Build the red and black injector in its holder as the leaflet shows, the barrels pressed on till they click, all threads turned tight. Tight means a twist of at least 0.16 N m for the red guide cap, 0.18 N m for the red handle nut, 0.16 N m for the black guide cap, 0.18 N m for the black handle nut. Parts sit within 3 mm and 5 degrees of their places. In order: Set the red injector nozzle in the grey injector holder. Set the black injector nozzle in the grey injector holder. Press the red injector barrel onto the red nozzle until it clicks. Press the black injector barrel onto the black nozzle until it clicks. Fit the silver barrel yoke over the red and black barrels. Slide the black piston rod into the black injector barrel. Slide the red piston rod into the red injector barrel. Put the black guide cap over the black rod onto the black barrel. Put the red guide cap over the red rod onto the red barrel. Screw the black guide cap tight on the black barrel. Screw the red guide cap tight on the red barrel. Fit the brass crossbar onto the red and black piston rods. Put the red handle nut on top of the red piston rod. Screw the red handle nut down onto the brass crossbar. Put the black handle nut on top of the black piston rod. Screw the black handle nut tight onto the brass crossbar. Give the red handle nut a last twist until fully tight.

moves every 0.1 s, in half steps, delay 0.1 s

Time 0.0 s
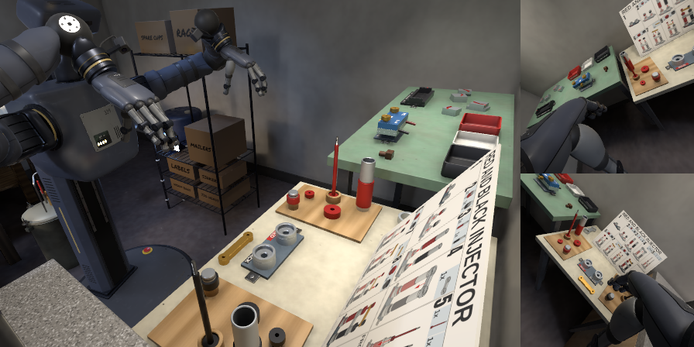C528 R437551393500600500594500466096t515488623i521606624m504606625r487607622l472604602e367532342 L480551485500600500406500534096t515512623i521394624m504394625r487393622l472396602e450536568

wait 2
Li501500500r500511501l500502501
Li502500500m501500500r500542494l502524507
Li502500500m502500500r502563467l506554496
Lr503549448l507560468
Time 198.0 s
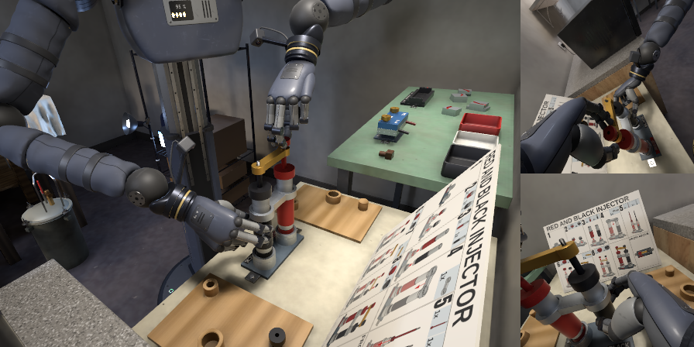C528 R491590368570557543553500415030t515525624i524570625m506570625r490543556l478542551e370538385 L505551387500600500542499591032t515477624i524430625m507430625r490460566l478461560e577482457

L499500498500398500500
L497500495498392499500
L497500495499394498500e439546413
L498500499501432498500
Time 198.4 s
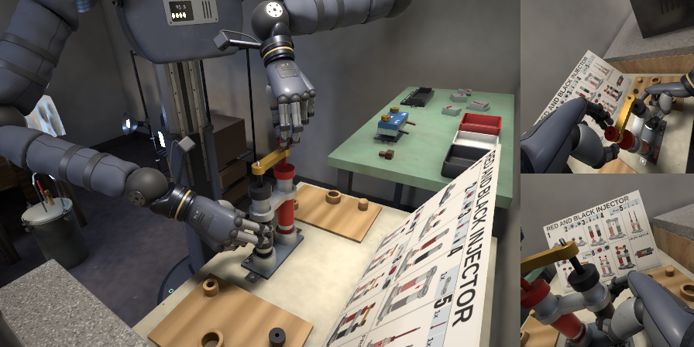C528 R491590368570557543553500415030t515525624i524570625m506570625r490543556l478542551e370538385 L504551387499600500471500596032t515477624i524430625m507430625r490460566l479461560e570494447

L498500499501476498500
L502502501
hold
L502502501502500501500
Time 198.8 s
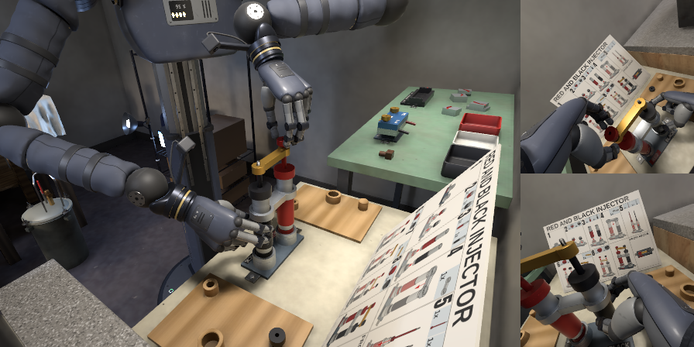C528 R491590368570557543553500415030t515525624i524570625m506570625r490543556l478542551e370538385 L504551387500600499443501582032t515477624i524430625m507430625r490460566l479461560e565497439

hold
Lt500496500i500505500m500505500
L501500498
Lt500496500i500505500m500505500
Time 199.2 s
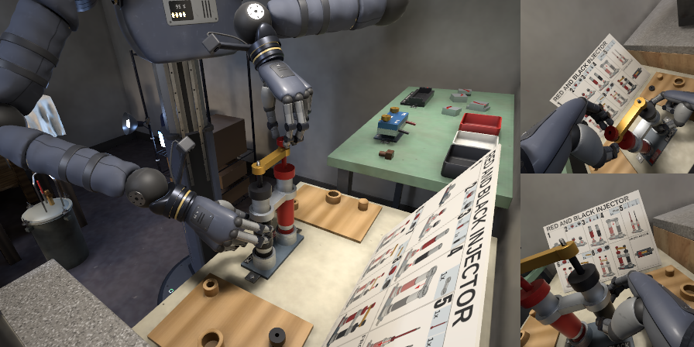C528 R491590368570557543553500415030t515525624i524570625m506570625r490543556l478542551e370538385 L504551387500600500443500582027t515475624i524432626m506432625r490460566l479461560e565497439

L499500498t500497500i500505500m500505500
Lt500497501
Lt500496499i499503499m500503499
Lt502479493i498510496m499509495r500500498l501499498
Lt504466485i497516494m499515492r500500497
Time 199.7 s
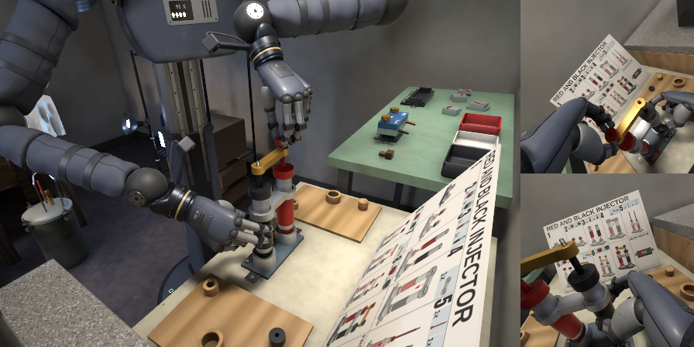C528 R491590368570557543553500415030t515525624i524570625m506570625r490543556l478542551e370538385 L504551387500600500443500582021t515473625i524436626m507437626r490460566l479461560e564497439

Lt504466485i497517494m499516492l501500497
Lt504464483i497519493m499517492r500500497l500500497
Lt504465484r500500497
Lt504468485i498518493m500516492r500500497l500500498
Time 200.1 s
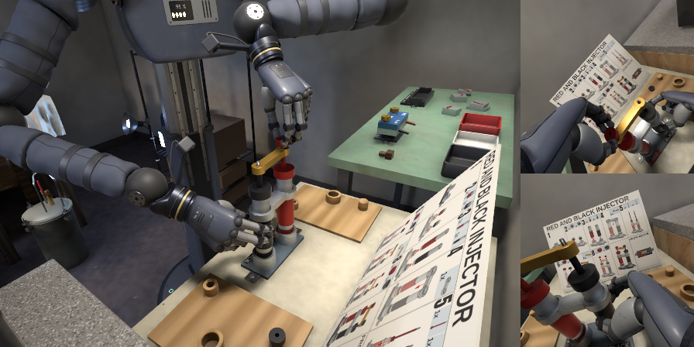C528 R491590368570557543553500415030t515525624i524570625m506570625r490543556l478542551e370538385 L504551387500600500443500582017t515469624i523436625m506437625r491460563l479461557e564497439

L502502501t503471487i498517494m501515493r500500497l501499498
L502508501t502474490i498515495m501513494l501499498
Rt501533487i498481494 L500510500500520500500t502477491i497513495m500512495r499499497l500499498
L500510500502564501500t501478492i497512496m499511495l500500498
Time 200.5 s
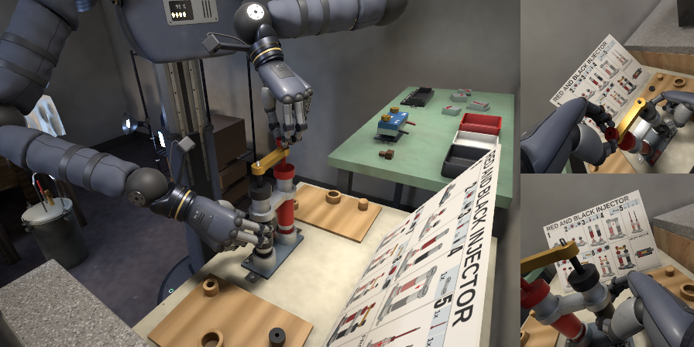C528 R491590368570557543553500415030t515525624i524570625m506570625r490543556l478542551e370538385 L504551387500600499443501582017t515469624i525437625m506437625r491460559l479460554e564497439

L504510501502598501500t501480493m499510496l500499498e556454575
L506510502502610501500t502476491i498513496m499512495r500499499l500499499e552444576
L506510502502604501500t503471488i498516495m500514494e536448559
L504508501501590502500t503468486i497517494m500515493r500498499e518444532
